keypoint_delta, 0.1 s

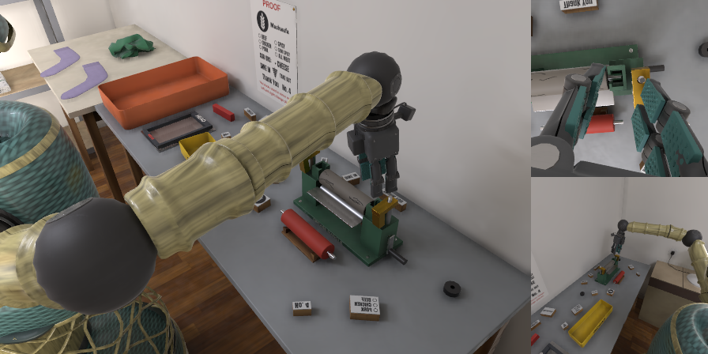R 191 518 649, 16 98 12, 21 9 -97, 41. Camera 722, -4 61 79, 100 6 0

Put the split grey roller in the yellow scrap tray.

R488502502515496507497501505
